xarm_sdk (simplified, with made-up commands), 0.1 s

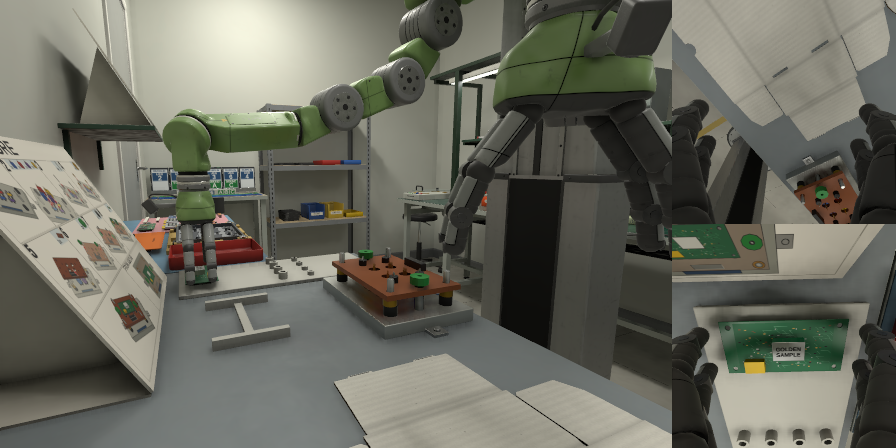R 638 -165 35, 0 -1 -100, 0 -100 1, 126, tips 19 -74 146, 18 74 147, -18 74 147, -18 -74 146. L 404 398 174, 0 0 -100, 83 -56 0, 126, tips 18 74 147, 18 -74 147, -18 -74 147, -18 74 147. Base. Camera 661 585 228, -38 -91 -16, -92 39 -1
right.set_servo_cartesian([638.1, -164.7, 34.9, 179.7, 0.0, 0.1])
right.set_gripper_position(850)
right.move_thumb(18.8, -73.6, 146.4)
right.move_index(18.4, 74.4, 146.8)
right.move_middle(-18.4, 74.4, 147.0)
right.move_ring(-18.4, -73.8, 146.4)
left.set_servo_cartesian([403.9, 397.8, 173.7, 179.8, 0.0, 56.1])
left.set_gripper_position(850)
left.move_thumb(18.4, 74.0, 146.6)
left.move_index(18.4, -74.1, 146.5)
left.move_middle(-18.4, -74.1, 146.5)
left.move_ring(-18.4, 74.1, 146.5)
base.move(0.0, 0.0, 0.0)

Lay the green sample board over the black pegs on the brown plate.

right.set_servo_cartesian([638.4, -164.9, 24.9, 180.2, 0.0, 0.1])
right.move_index(18.4, 74.3, 146.8)
right.move_middle(-18.4, 74.3, 147.1)
right.move_ring(-18.4, -73.8, 146.8)
left.set_servo_cartesian([403.7, 397.9, 173.7, 179.8, 0.0, 56.1])
